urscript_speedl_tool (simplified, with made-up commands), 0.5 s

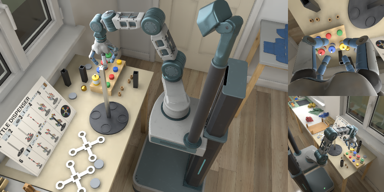R -207 1048 1078, 1 100 -1, -98 1 -21, 66, tips 0 -43 158, 43 0 158, 0 43 158, -43 0 158. Base. Camera 1281, 2 78 62, 100 -2 0

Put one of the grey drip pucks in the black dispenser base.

speedl(in_tool([0.037, 0.194, 0.130, 0.00, -0.02, 0.62]), a=5)
rq_move(150)
set_thumb([0.000, 0.000, 0.000])
set_index([0.000, 0.000, 0.000])
set_middle([0.000, 0.000, 0.000])
set_ring([0.000, 0.000, 0.000])
set_base([0.000, 0.000, 0.000])
